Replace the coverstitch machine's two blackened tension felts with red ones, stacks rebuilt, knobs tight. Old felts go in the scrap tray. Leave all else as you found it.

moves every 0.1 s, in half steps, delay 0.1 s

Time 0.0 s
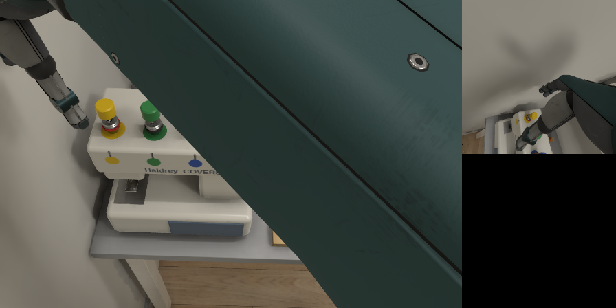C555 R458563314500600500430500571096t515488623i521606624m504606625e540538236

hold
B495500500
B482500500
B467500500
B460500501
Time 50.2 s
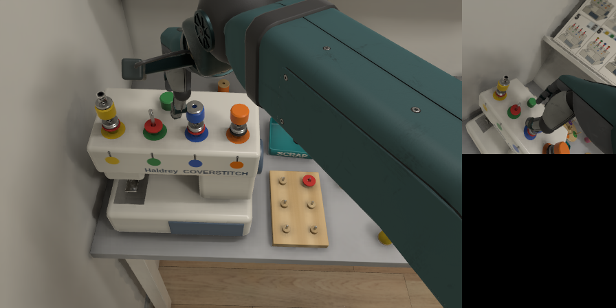C555 R486594340480598498477497597022t515521624i515572626m506543574e549540235

R521516502
R509514501
R503508503
R503506501
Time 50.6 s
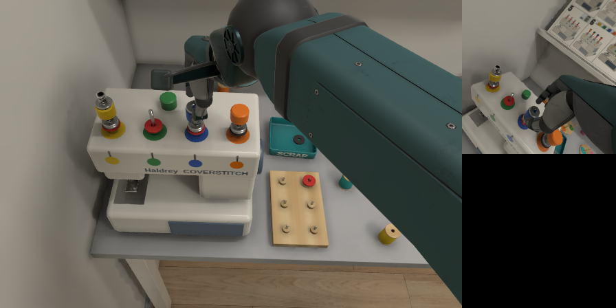C555 R490598340480598499479497598022t515521624i515572626m506543574e549540234

hold
R500500500498500501500
R500500500
R500500500500500500500
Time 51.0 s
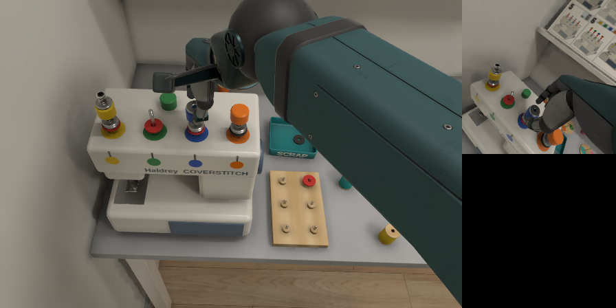C555 R490598340480598498479497598022t515521624i515572626m506543574e549540234

Rt500504500i500494500
hold
Rt500504500i500494499
Rt500504500i500494499
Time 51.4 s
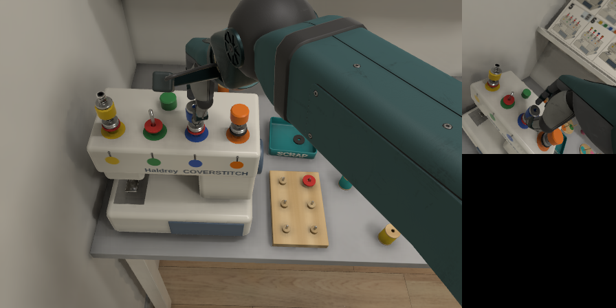C555 R490598340480598499479497598016t515524624i515568626m506543574e549540234

Ri500495500
Rt500503500
Rt500499500i500501500
Rt500503500i500497499m500500499
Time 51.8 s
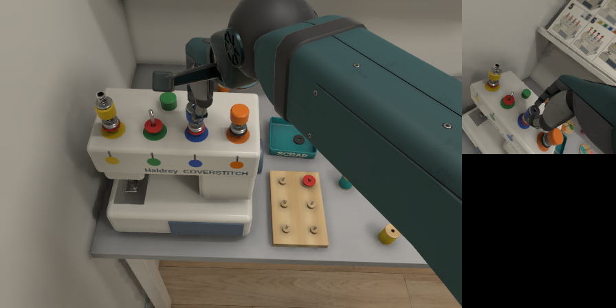C555 R490598340480598499479497598013t515526624i515565626m506543574e549540234

Rt500503499m500500497
Rt500504499i500496499
Rt500504499i500496499m500500497
Rm500500497
Ri501496499
Rt500505499i501494498m500500498
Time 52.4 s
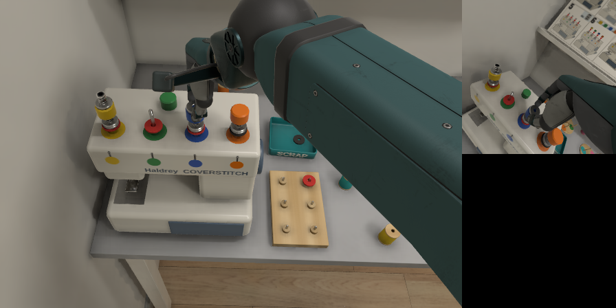C555 R490598340480598499479497598011t515527624i515564625m506544570e549540234

R494492500t501509498i502490497m500500497
R484482501500498500500t501510498i501490497m500500497
R456482501500492500500m500500497
R434492502500488500500m500500497
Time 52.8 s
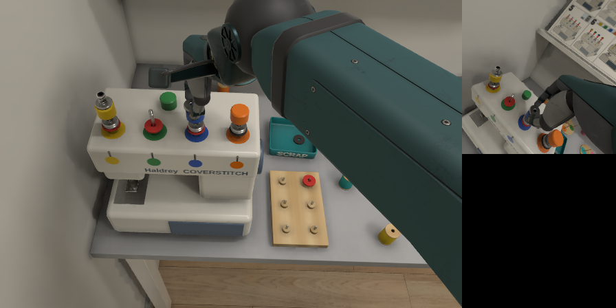C555 R488596340480598498478497598010t515528624i515563625m506544567e548540236

R429504502500488500500
R441510500500490500500m500501498
R464514499
R481516500
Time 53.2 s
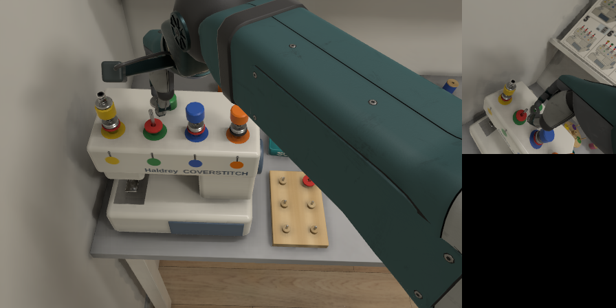C555 R475597341481598496470498595011t515528624i515563625m506544564e543542241

R494512500
R497506499
hold
hold
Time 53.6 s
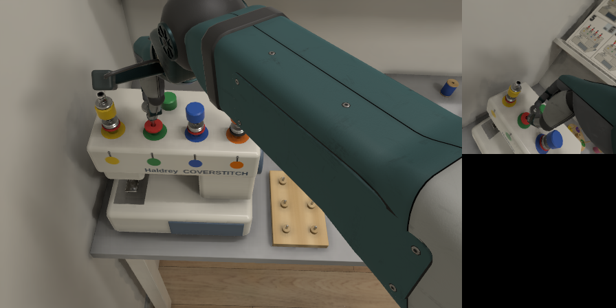C555 R474599341480598496470498595011t515528624i515563625m506545563e543542241

R500500500500500500500
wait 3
R500502500
R500506500
R500510500
R500512500
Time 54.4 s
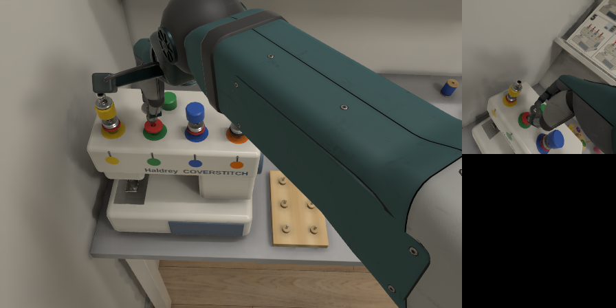C555 R474600341480598496470498595011t515528624i515563625m506545563e543542241

R500514500
R500520500
R500524500
R500528500
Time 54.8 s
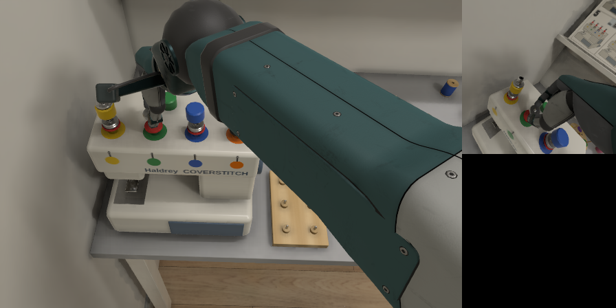C555 R474604341480598496470498595011t515528624i515563625m506545563e543542242

R500526500
R500520500
R500512500t501508498i501493498m500500499
Rt500503500i500498500m500500499
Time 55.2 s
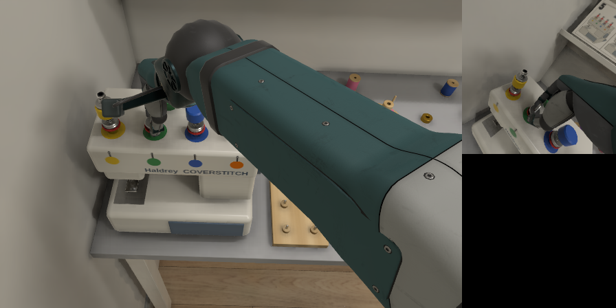C555 R474608341480598496470498595011t515528624i515563625m506545563e542543242

R500502500t500499500i500501500m500500501
Rt500497500i500503500m500500501
Rt500495500i500505500
Rt500493500i500508500m500500502
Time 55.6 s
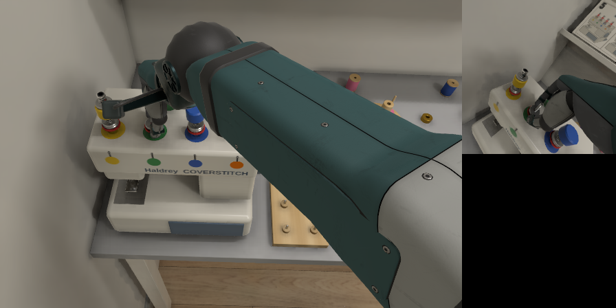C555 R474608341480598496470498595015t515525624i515566625m506545564e542543242

Rt500495500m500499507
Rt500498500m500498508
Rm500499507
Rm500500504
